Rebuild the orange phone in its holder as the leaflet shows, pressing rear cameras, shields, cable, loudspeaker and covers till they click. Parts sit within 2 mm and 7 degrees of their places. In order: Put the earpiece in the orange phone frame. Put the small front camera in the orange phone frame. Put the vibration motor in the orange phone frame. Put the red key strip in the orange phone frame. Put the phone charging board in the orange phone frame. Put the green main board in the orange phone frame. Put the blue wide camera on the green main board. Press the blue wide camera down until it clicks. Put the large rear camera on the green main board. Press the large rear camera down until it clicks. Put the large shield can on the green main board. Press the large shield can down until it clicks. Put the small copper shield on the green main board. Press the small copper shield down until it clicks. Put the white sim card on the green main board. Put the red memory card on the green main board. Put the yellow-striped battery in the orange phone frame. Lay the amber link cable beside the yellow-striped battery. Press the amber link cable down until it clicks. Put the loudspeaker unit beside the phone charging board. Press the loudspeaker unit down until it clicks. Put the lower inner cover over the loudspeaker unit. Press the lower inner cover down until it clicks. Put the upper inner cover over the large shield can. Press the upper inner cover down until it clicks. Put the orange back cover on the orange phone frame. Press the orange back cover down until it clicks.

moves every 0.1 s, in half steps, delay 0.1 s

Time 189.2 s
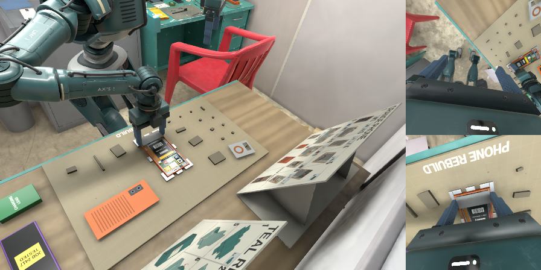C545 R477646385500600500577500564074e411575353 L519586450500600501473500404110e521542524

hold
hold
R500500500500500500504
hold
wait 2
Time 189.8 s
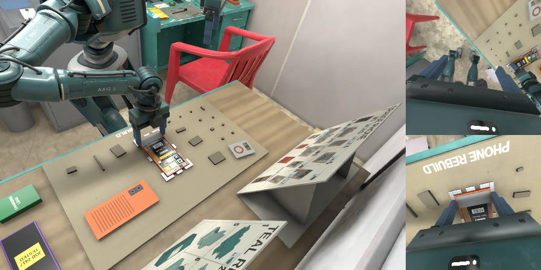C545 R477646385500600500577500564078e411575353 L519586450500600501473500404110e521542524

hold
hold
R500496500
R500492500
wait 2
R500500498500500500497
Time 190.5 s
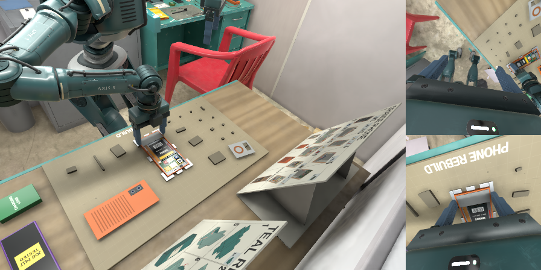C545 R477645385500600500577500564078e411575353 L519586450500600501473500404110e521542524

hold
R500500500500500500497
R500500500500500500497
hold
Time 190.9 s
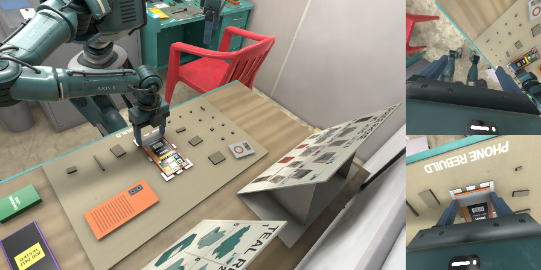C545 R477645385500600500577500564074e411575353 L519586450500600501473500404110e521542524

R500500500500500500497
hold
R500500500500500500497
hold
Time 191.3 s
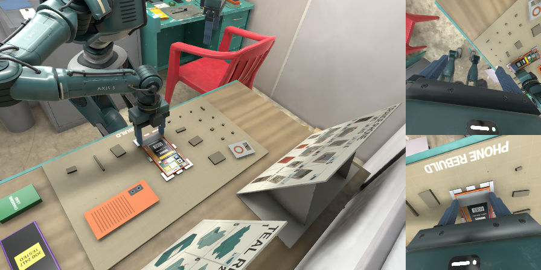C545 R477645385500600500577500564069e411575353 L519586450500600501473500404110e521542524

R500500500500500500497
hold
R500500500500500500497
hold
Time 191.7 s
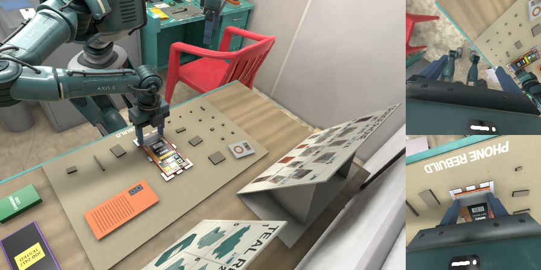C545 R477645385500600500577500564063e411575353 L519586450500600501473500404110e521542524

R500500500500500500497
hold
R500500500500500500497
hold
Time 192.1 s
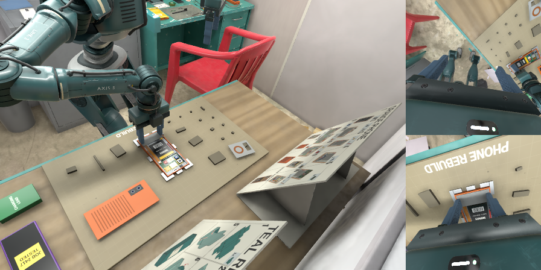C545 R477645385500600500577500564054e411575353 L519586450500600501473500404110e521542524

R500500500500500500497
hold
R500500500500500500497
hold
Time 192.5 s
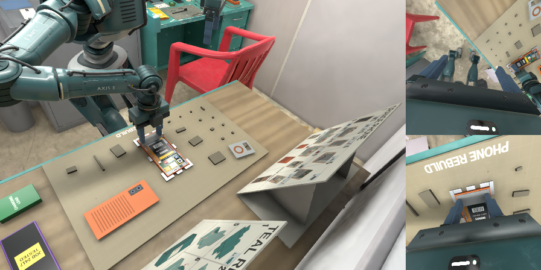C545 R477645385500600500577500564051e411575353 L519586450500600501473500404110e521542524

R500500500500500500497
hold
R500500500500500500497
hold
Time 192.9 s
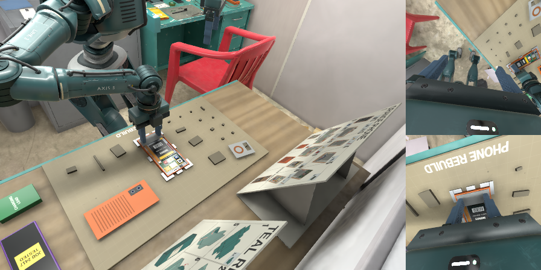C545 R477645385500600500577500564042e411575353 L519586450500600501473500404110e521542524

R500500500500500500497
hold
R500500500500500500497
hold
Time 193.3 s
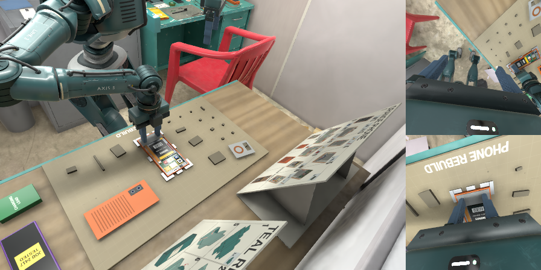C545 R477645385500600500577500564039e411575353 L519586450500600501473500404110e521542524

R500500500500500500497
hold
R500500500500500500497
hold
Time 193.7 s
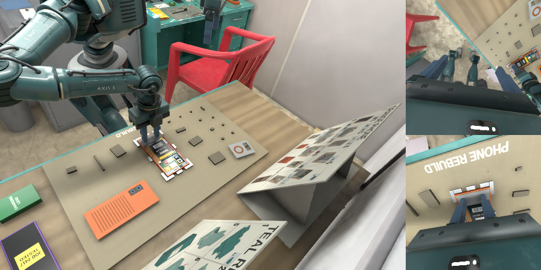C545 R477645385500600500577500564030e411575353 L519586450500600501473500404110e521542524

R500500500500500500497
hold
R500500500500500500497
hold
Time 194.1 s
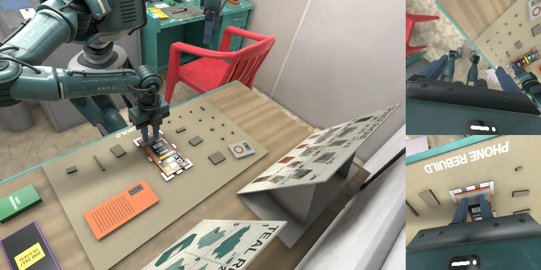C545 R477645385500600500577500564024e411575353 L519586450500600501473500404110e521542524

R500500500500500500497
hold
R500500500500500500497
hold
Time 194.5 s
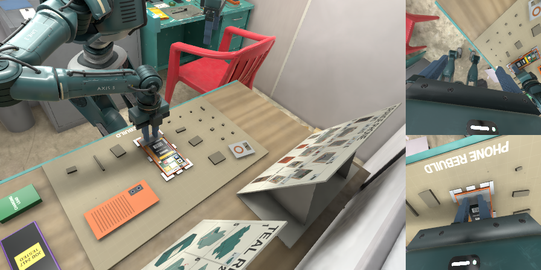C545 R477645385500600500577500564021e411575353 L519586450500600501473500404110e521542524

R500500500500500500497
hold
R500500500500500500497
hold
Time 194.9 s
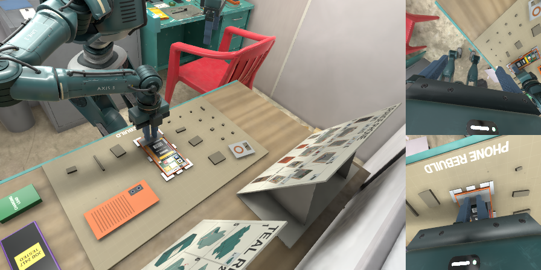C545 R477645385500600500577500564012e411575353 L519586450500600501473500404110e521542524

R500500500500500500497
hold
hold
R500502500
R500504500
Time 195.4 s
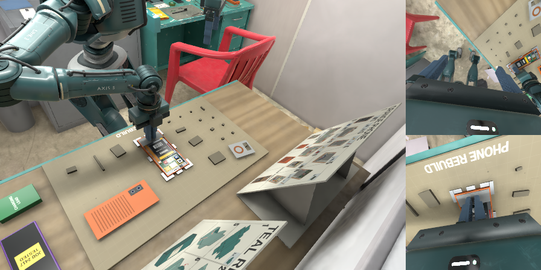C545 R477645385500600500577500564007e411575353 L519586450500600501473500404110e521542524

R500508500
R500512500500500500503
R500514500500500500503
R500518500500500500497
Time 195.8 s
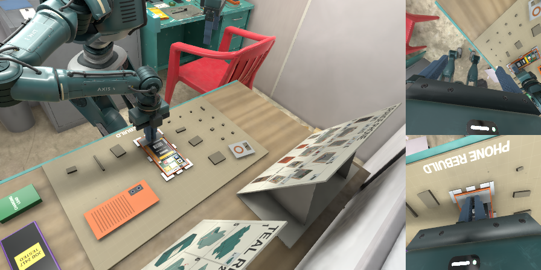C545 R477646385500600500577500564010e411575353 L519585450500600500473500404110e521542524

R500522500
hold
R500522500
hold
hold
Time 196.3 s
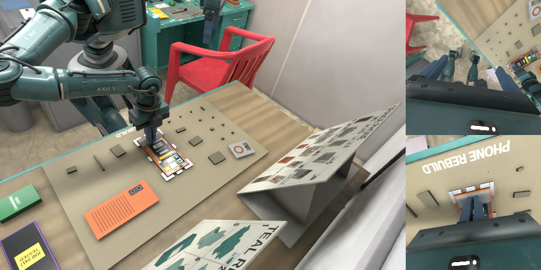C545 R477646385500600499577500564005e411575353 L519585450500600500473500404110e521542524

hold
hold
R500522500
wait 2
R500508500
R500494500
R506484500
R516478501500502500540
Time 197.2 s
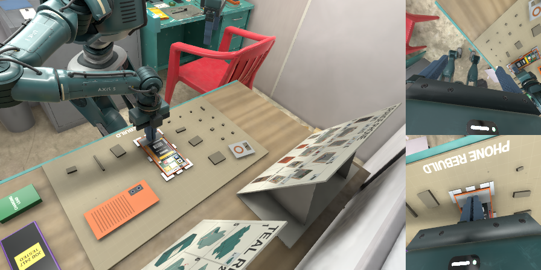C545 R477645385499600500577500564003e411575353 L520586450500600501474501404110e521542524

R542484499500504500540
R570492496500506500540
R598496493500510500540e592526503
R618498494500512500540e608524510
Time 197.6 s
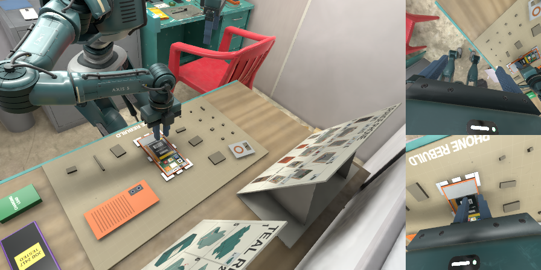C545 R488642385499600500579500562027e419578353 L519585450500600501473501404110e521542524

R628500494500512500540
R630502494500512500540
R632500494498512500534
R634498495498514498500
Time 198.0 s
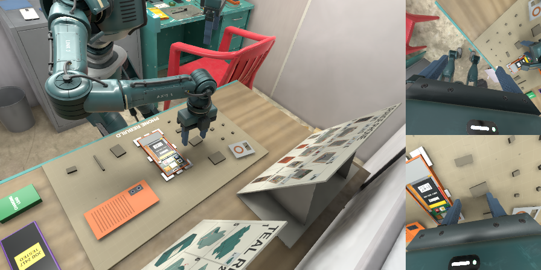C545 R519643383498600501585501553067e448585359 L519585450500600501473501404110e521542524

R632500494498514498500
R626500492500512498500
R610502494500510498500
R586504495498508498500
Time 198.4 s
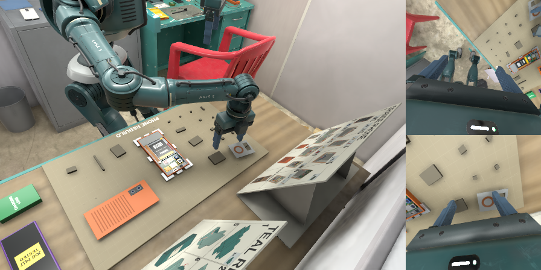C545 R542643382498600501589501546083e466586369 L519586450500600501473501404110e521542524

R554510496498506498500
R528516497
R512516496
R504512498
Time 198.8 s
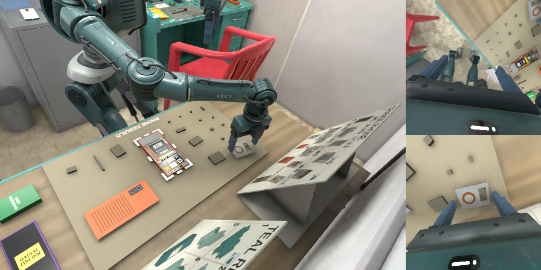C545 R552646382498600501590501543083e478586380 L519586450500600501473501404110e521542524

R500508500
hold
hold
hold
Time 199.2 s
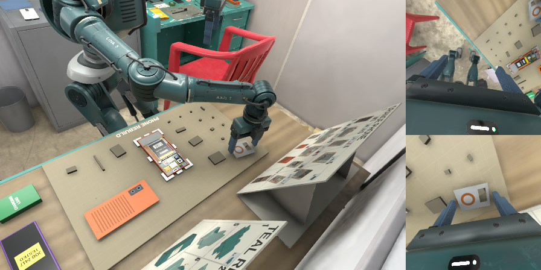C545 R552647382499600500590501543083e478586380 L519586450500600501473500404110e521542524

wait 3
R500504500
R500508500
R500508500
R498508500500500498500
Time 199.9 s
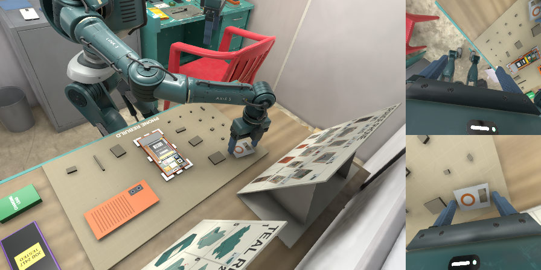C545 R552648382499600500590501543083e478587380 L519586450500600501473500404110e521542524

Re496498494
R500502498
hold
hold
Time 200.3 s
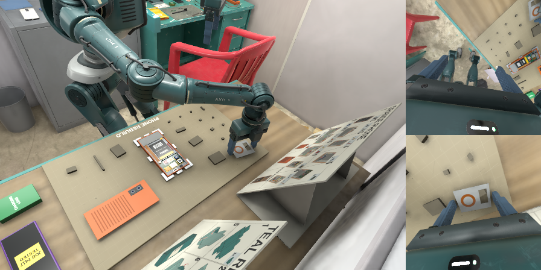C545 R552649382500600500590500543083e477586380 L519585450500600501473500404110e521542524

hold
R500500500500500500497
hold
R500500500500500500497
R500500500500500500497
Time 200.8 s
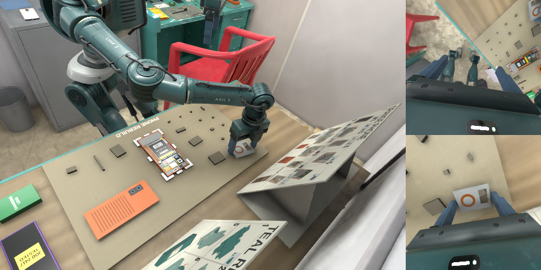C545 R552649382500600500590500543079e478586380 L519586450500600501473500404110e521542524

R500500500500500500497
R500500500500500500497
R500500500500500500497
R500500500500500500497
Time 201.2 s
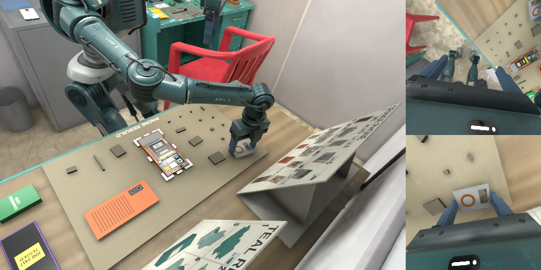C545 R552648382500600500590500543074e478586380 L519586450500600501473500404110e521542524

hold
hold
R500500500500500500497
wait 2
R500488500
R498478500
R492474498
R482480493500498500500
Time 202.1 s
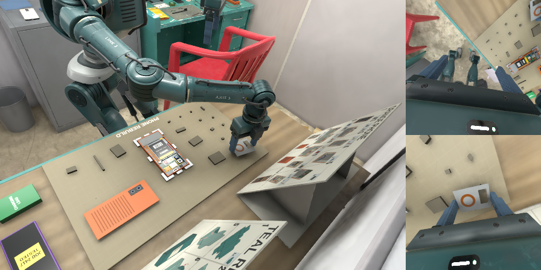C545 R552645382500600500590500543073e477585379 L519586450500600500473500404110e521542524

R458486485500494500500
R433494476500490502500
R407498469500488502500
R393500464500486500500e400494431
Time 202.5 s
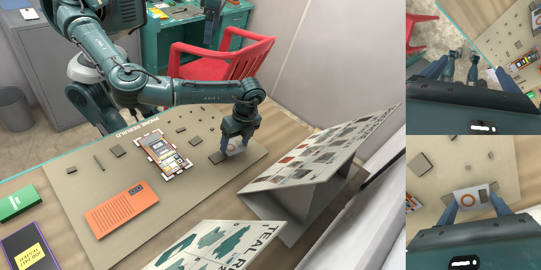C545 R541643378500600500588500548073e469585371 L519586450500600500473500404110e521542524

R389500462502486500500e390486436
R387502462502484502500
R387502462502484502500
R389502462502486502500
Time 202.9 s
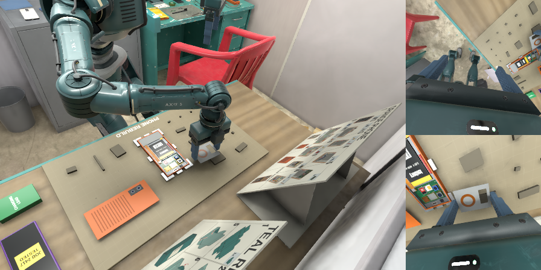C545 R515643369500600500581500558073e441583356 L519586450500600500473500404110e521542524

R401502465502488502500
R419504471502488502500
R447508482
R472514491500496500500
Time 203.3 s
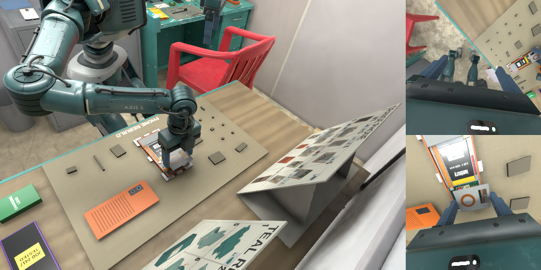C545 R499643363499600501577500564073e427580353 L519586450500600500473500404110e521542524

R490514496
R496512498
hold
hold
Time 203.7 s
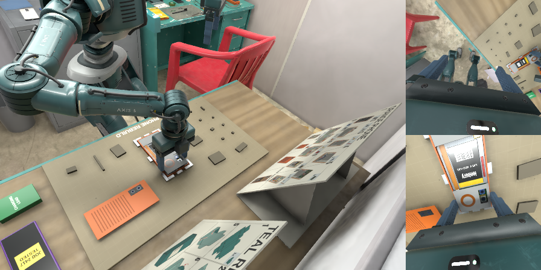C545 R496646362499600501576500565073e423579353 L519586450500600501473500404110e521542524

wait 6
R502502500
hold
R500502500
hold
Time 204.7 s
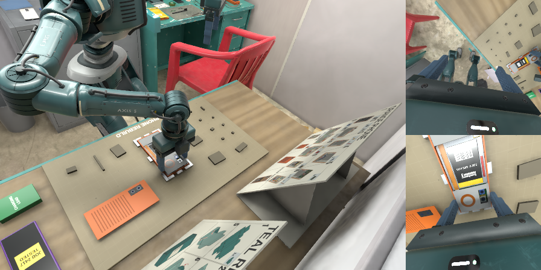C545 R497646362499600501576500565073e423579353 L519586450500600501473500404110e521542524

R500502500
hold
hold
R500500500
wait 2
R500500500500500500504
hold
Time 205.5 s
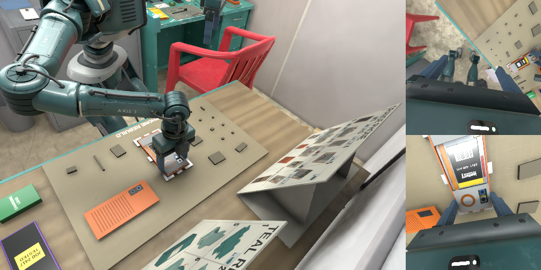C545 R497646362499600501576500565073e423579353 L519586450500600501473500404110e521542524

hold
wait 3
R500496500
R500494500
hold
